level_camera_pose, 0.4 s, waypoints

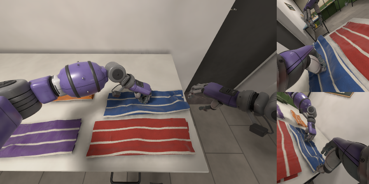R 240 373 239, -20 95 24, -61 -31 73, 45, tips 15 17 125, 21 77 126, 4 77 126, -12 77 122. L 24 464 303, 4 100 -1, -100 4 -7, 0, tips 15 -43 124, 21 -54 126, 4 -53 125, -13 -48 122. Base. Head 0 52. Camera 1280, 0 79 62, 100 0 0
R560593310480595524439469573045t500500500i500500500m500500500r500500500 L506616326504600499400504493000t500500500i500500500m500500500r500500500 B500500500 E500500

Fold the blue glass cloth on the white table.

L506615326504600499400504493002t500507500i500499499m500498500r500492500 E500501
